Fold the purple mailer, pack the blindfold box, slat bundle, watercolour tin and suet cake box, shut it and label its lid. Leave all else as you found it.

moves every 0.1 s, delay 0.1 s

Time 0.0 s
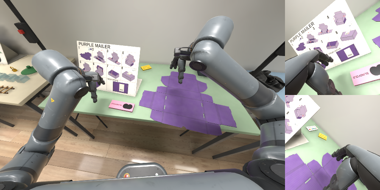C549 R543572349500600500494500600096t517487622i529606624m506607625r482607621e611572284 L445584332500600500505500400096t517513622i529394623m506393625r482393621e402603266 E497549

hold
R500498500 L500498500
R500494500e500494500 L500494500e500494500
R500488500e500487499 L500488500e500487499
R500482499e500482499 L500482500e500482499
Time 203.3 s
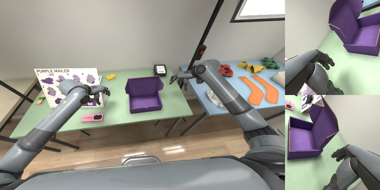C552 R564623367500600501421499562096t517490623i529604624m506604625r482603621e609592270 L433630343500600501459501409069t517496624i527411625m506410624r484411621e389599242 E496552

L457530467501476500500t500504500i500496500m500497500r500496500
L461527470501478501500m500497500r500496500
L467522475501481501500t500504500i500496500m500496500r500496500
L475517481501486500500r500497500
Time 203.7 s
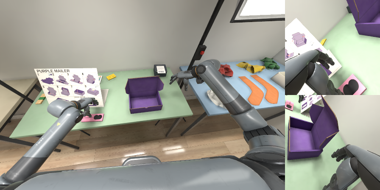C552 R564623367500600501421499562096t517490623i529604624m506604625r482603621e609592270 L414642329500600503492503400076t517500624i528407625m506407625r483406621e392601218 E496552

L482512487500490500500
L491507494
hold
L500500500
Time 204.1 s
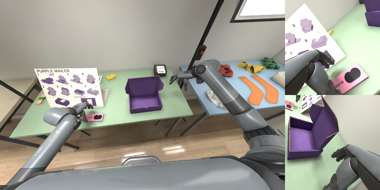C552 R564623367500600501421499562096t517490623i529604624m506604625r482603621e609592270 L408646325500600504504504400081t517502624i528405625m506404625r483404621e396602210 E496552

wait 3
Lt500501500i500499500
Lt500503499i500496500m500498500r501507500
Lt500506499i501493499m500494500r503533491
Lt500509498i501491498m500491500r504552469
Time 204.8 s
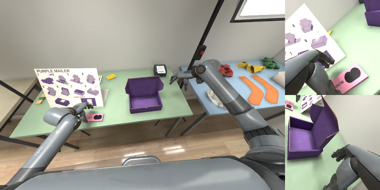C552 R564623367500600501421499562096t517490623i529604624m506604625r482603621e609592270 L408646325500600503504503400085t517504624i528402625m506403625r483408621e396602210 E496552

Lt500508499i501494499m500491500r503545452
Li500496499r501522458
Lr500505475
Lr500501491
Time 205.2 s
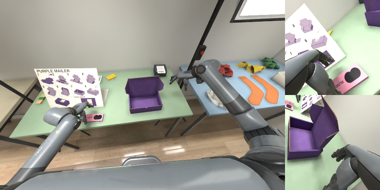C552 R564623367500600501421499562096t517490623i529604624m506604625r482603621e609592270 L408646325500600504504504400096t516513622i529395624m506394625r487459573e396602210 E496552

Lr500501496
L501502500t500498501i500499500m500502500r500500498
L504506500
L506508501t500496501i500501500m500504500
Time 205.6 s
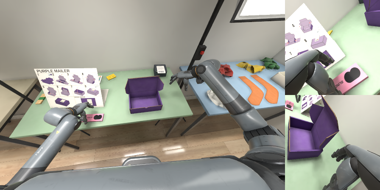C552 R564623367500600501421499562096t517490623i529604624m506604625r482603621e609592270 L409648325500600503504503400096t517511622i529397625m506395625r487460567e396602210 E496552

L506509501t500493502i500502501m500502501r500500499
L506509501t500497501i500502500m500502500r500500499
L506509501t500497501i500502500r500501500
L506509501t500490502i500506501m500507500r500500498
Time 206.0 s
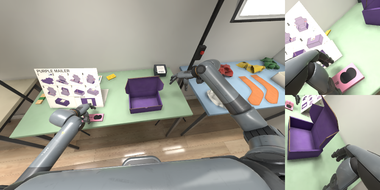C552 R564623367500600501421499562096t517490623i529604624m506604625r482603621e609592270 L411652325500600503504503400091t517506624i528400625m506398625r487460566e398604210 E496552

L505508501t500501500i500501500m500501500r500500501
L504510501t500499499i500503500m500505500
L503514500t500498500i500501500r500500501
L502512500t501483502i500508501m500509500r500500497
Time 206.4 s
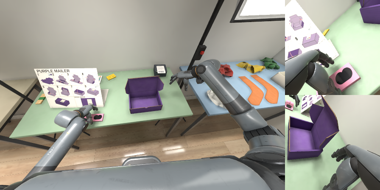C552 R564623367500600501421499562096t517490623i529604624m506604625r482603621e609592270 L413656326500600503504503400083t517503624i528404625m506403625r487460567e400606211 E496552

L501506500t500500499i500501500m500501500r500499500
Lt500492500i500504500m500505500r500500499
Lt500510498i500497499m500497500r500500502
Lt500506499
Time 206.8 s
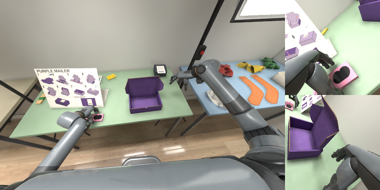C552 R564623367500600501421499562096t517490623i529604624m506604625r482603621e609592270 L413658326500600503504503400072t517495625i528407626m506407625r487459566e401607211 E496552

L500501500
L500503500
L500505500
L500505500
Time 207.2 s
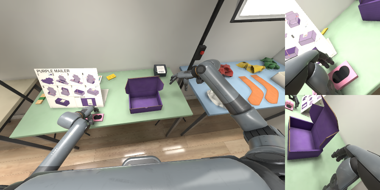C552 R564623367500600501421499562096t517490623i529604624m506604625r482603621e609592270 L413659326500600503504503400081t517502624i528405625m506404625r487460567e401607211 E496552

L500505500
L500505500
L500505500
L500505500
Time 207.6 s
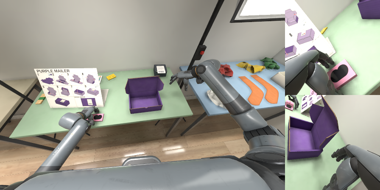C552 R564623367500600501421499562096t517490623i529604624m506604625r482603621e609592270 L413661326500600503504503400082t517502624i528405625m506404625r487460567e402608211 E496552

L500506500
L500500499
hold
hold
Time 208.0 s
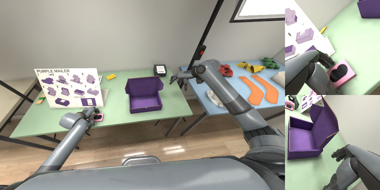C552 R564623367500600501421499562096t517490623i529604624m506604625r482603621e609592270 L413661326500600503504503400082t517503624i528405625m506404625r487460567e401608211 E496552

hold
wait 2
Lt500497500i500503500m500503500
Lt500491500i499509500m500509500
Lt500488500i499511500m500512500
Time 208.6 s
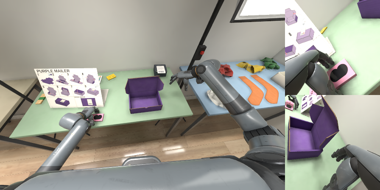C552 R564623367500600501421499562096t517490623i529604624m506604625r482603621e609592270 L413661326500600503504503400077t517501624i528408625m506407625r487460567e402608211 E496552

Lt500488500i499511500m500512500
Lt500489500i499511500m500512500
Lt500489500i500504500m500505500
Lt500496500i500505500m500505500
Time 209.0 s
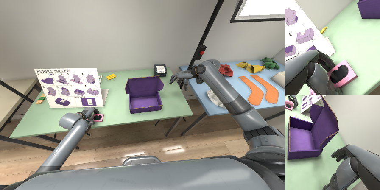C552 R564623367500600501421499562096t517490623i529604624m506604625r482603621e609592270 L413661326500600503504503400055t516491624i527420625m506420625r487460567e402608211 E496552

Lt500495500i500502499m500502499r500500499
Lt501488499i500506499m500506498r500500497
Lt501480498i499509499m500509497
Lt501479498m500509498r500500497
Lt501478498i499511499m500511498r500500497
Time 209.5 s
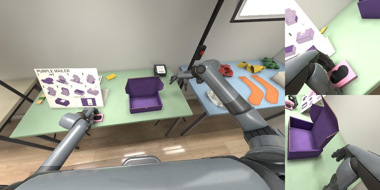C552 R564623367500600501421499562096t517490623i529604624m506604625r482603621e609592270 L413661326500600503504503400053t517491624i526421624m506421624r487460564e402608211 E496552

Lr500500497
Lr500500497
Lr500500497
L500495500
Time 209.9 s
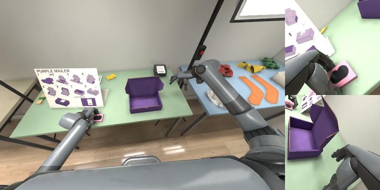C552 R564623367500600501421499562096t517490623i529604624m506604625r482603621e609592270 L413661326500600503504503400052t516490624i526422625m506422624r487460561e402608211 E496552

L500479500r500499497
L503464501
L513462502500499500500
L526469504500498500500r500499499
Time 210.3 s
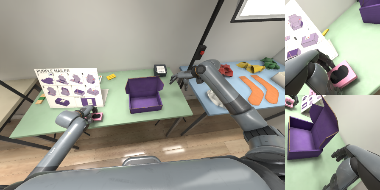C552 R564623367500600501421499562096t517490623i529604624m506604625r482603621e609592270 L415651326500600504504504400052t516490624i526422625m506422625r487459557e400606212 E496552

L543479506500497500500
L556485508500496500500
L565487509500496500500
L568489510500497501500
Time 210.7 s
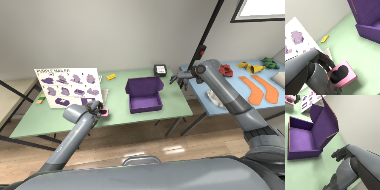C552 R564623367500600501421499562096t517490623i529604624m506604625r482603621e609592270 L431643328500600504509504400052t516490624i526422625m506422625r487458557e405612218 E496552

L569491511
L569492512500499500500t503478498r500499500e532516541
L569492512e535512542
L569493513e539508541
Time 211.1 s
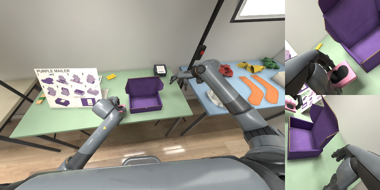C552 R564623367500600501421499562096t517490623i529604624m506604625r482603621e609592270 L460639333499600504513504401052t516490624i526422625m506422625r486458557e418620234 E496552

L569493514e540503542
L567493515e528495549
L560495514e515487554
L548498516e508482552
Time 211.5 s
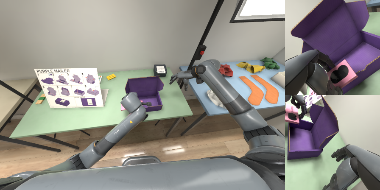C552 R564623367500600501421499562096t517490623i529604624m506604625r482603621e609592270 L490636339499600503513503401052t517490624i526422625m506422625r486457557e433622254 E496552

L530503523500500499500e502480544
L514509529e498481534
L502518531e497486521
L496526527e495491513
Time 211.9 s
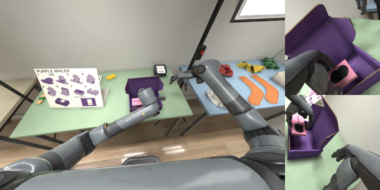C552 R564623367500600501422499562096t517490623i529604624m506604625r482603621e609592270 L506638350499600503513504401052t517490624i526422625m506422625r486457557e436612275 E496552

L495537518e495497504
L496543510e498502497
L497539504e500504494
L498529500e500504494
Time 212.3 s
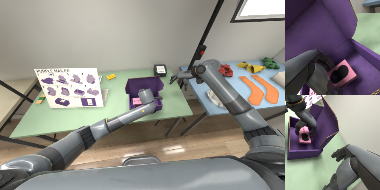C552 R564623367500600501421499562096t517490623i529604624m506604625r482603621e609592270 L505651357499600503513503401052t517490624i526422625m506422625r486457557e436611276 E496552

L498515499
Lt501479497
hold
hold
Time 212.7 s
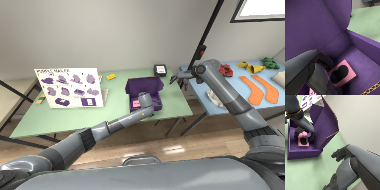C552 R564623367500600501421499562096t517490623i529604624m506604625r482603621e609592270 L505659357500600503513503401052t517490624i526422625m506422625r486457557e436612275 E496552

L500501500
L500503500
L500504500
L500504500
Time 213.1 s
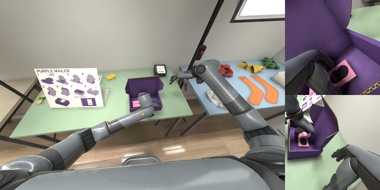C552 R564623367500600501421499562096t517490623i529604624m506604625r482603621e609592270 L504660357500600503513503401052t516490624i526422625m506422625r486457557e436612275 E496552

L500504499
L500504499
L500500500
hold
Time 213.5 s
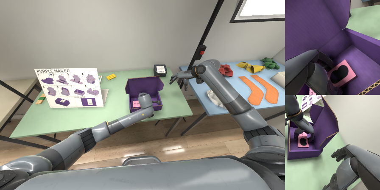C552 R564623367500600501421499562096t517490623i529604624m506604625r482603621e609592270 L505661357500600503513503401052t516490624i526422625m506422625r486457557e436613275 E496552

hold
hold
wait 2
L499500499t501486499i500507499m500507499
Lt500497500i500502500m500502500
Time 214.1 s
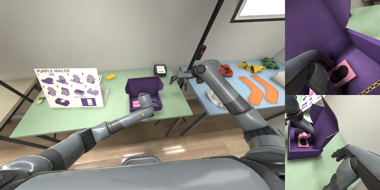C552 R564623367500600501421499562096t517490623i529604624m506604625r482603621e609592270 L505660357500600503513503401052t516490624i526422625m506422625r486457557e436613275 E496552

Lt500501500i500499500m500499500
Lt500501500i500499500m500499500
Lt500501500i500498500m500498500
Lt500502500i500497500m500498500
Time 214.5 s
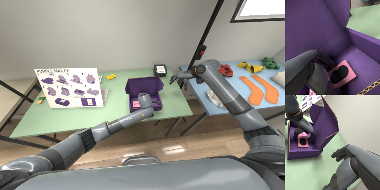C552 R564623367500600501421499562096t517490623i529604624m506604625r482603621e609592270 L504660357500600503513503401056t516492623i527420625m506420625r486457557e436613274 E496552

Lt500506500i501491500m500491500r500501502
Lt501508500i501491500m500491500r500502506
Lr500503507
Lt501501500r500502506
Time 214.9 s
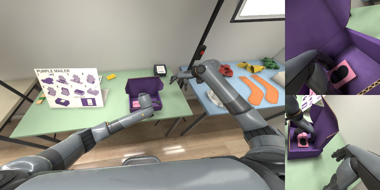C552 R564623367500600501421499562096t517490623i529604624m506604625r482603621e609592270 L504661357500600503513503401072t516499624i527411625m506411625r487459562e436613274 E496552

Lt500497500r500501504
Lr500500503
Lt500498500
hold
hold
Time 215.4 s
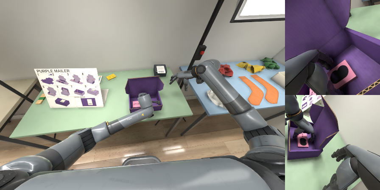C552 R564623367500600501421499562096t517490623i529604624m506604625r482603621e609592270 L504661357500600503513503401070t517497624i527410625m506410625r487460566e436613274 E496552

L501481498
L501461494
L501452490
L502454485e497497504
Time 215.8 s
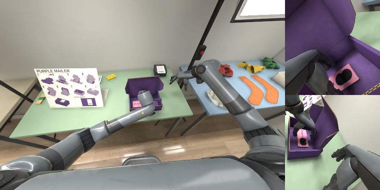C552 R564623367500600501421499562096t517490623i529604624m506604625r482603621e609592270 L505650355500600504513504401070t517497624i527410625m506410625r487460566e435612275 E496552

L502462475
L498472467500501501500
L485484467499510501500
L470492471498522501500
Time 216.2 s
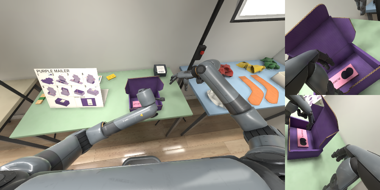C552 R564623367500600501421499562096t517490623i529604624m506604625r482603621e609592270 L503635342500600504507504400070t517497624i527410625m506410625r487460566e429613271 E496552

L454498473498531500500
L444501473498537500500e420475463
L439501473498539500500
L439500473498539500500
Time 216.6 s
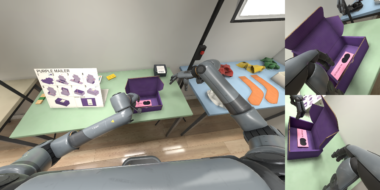C552 R564623367500600501421499562096t517490623i529604624m506604625r482603621e609592270 L481634331500600502456502410070t517497624i527410625m506410625r487460566e398604256 E496552

L444500474498537500500
L450500477498533500500
L460499483498525500500
L472499489499517500500
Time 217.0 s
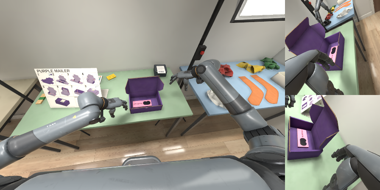C552 R564623367500600501421499562096t517490623i529604624m506604625r482603621e609592270 L460634321500600501420500441070t517497624i527410625m506410625r487460566e377577245 E496552

L485500495499509500500
hold
L499500500
hold
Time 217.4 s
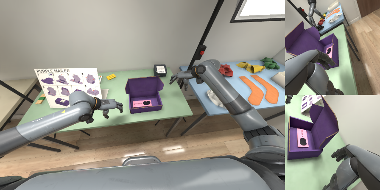C552 R564623367500600501421499562096t517490623i529604624m506604625r482603621e609592270 L456634319500600500415500447070t517497624i527410625m506410625r487460566e375572244 E496552

hold
L500500500e504515494
Le509530488
L501500500e513538485
Le516538486
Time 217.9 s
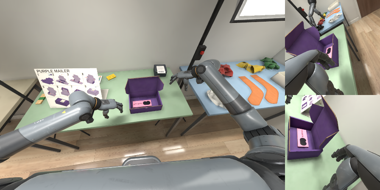C552 R564623367500600501421499562096t517490623i529604624m506604625r482603621e609592270 L456634319500600500415500447070t517497624i527410625m506410625r487460566e378582240 E496552

Le519538486
L501500500e524539487
Le528538488
Le531537489
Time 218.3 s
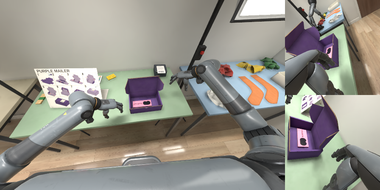C552 R564623367500600501421499562096t517490623i529604624m506604625r482603621e609592270 L456634319500600500415500447070t517497624i527410625m506410625r487460566e388599234 E496552

L501499500e533535491
Le536532493
Le539529494
Le541527496
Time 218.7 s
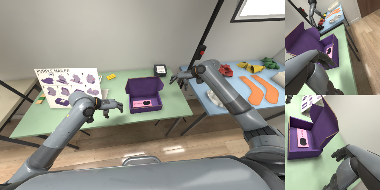C552 R564623367500600501421499562096t517490623i529604624m506604625r482603621e609592270 L456634319500600500415500447070t517497624i527410625m506410625r487460566e404613230 E496552

L501500500500501500500e529518498
Le512507500
hold
hold
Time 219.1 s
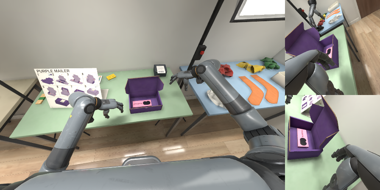C552 R564623367500600501421499562096t517490623i529604624m506604625r482603621e609592270 L456634319500600500415500447070t517497624i527410625m506410625r487460566e411617229 E496552

B500500499
B500500495
B500500488
B500500480
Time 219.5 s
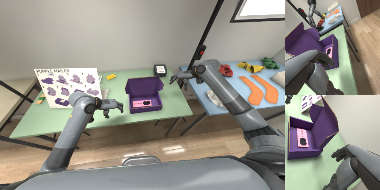C552 R564623367500600501421499562096t517490623i529604624m506604625r482603621e610592269 L457634319500600500415500448070t517497624i527410625m506410625r487460566e412617230 E496552

B500500473
R501500499 B500500467
B500500461
R501500500 B500500456
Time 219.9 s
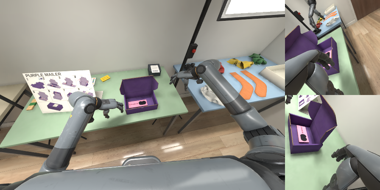C552 R564623367500600501421499562096t517490623i529604624m506604625r482603621e609592270 L457634319500600500415500448070t517497624i527410625m506410625r487460566e412617230 E496552

R501500500 B500500451
L501500500 B500500445
B500500440
B500500435
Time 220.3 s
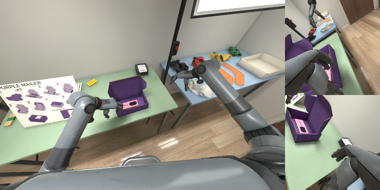C552 R564623367500600501421499562096t517490623i529604624m506604625r482603621e609592270 L457634319500600500415500448070t517497624i527410625m506410625r487460566e412617230 E496552

R501500499 B500500431
B500500427
B500500424
B500500421
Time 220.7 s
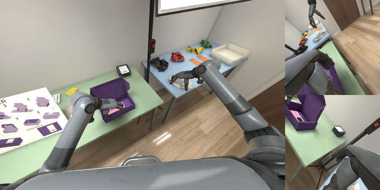C552 R564623367500600501421499562096t517490623i529604624m506604625r482603621e611592266 L457634319500600500415500448070t517497624i527410625m506410625r487460566e412617232 E496552

B500500418
B500500416
B500500415
B500500414
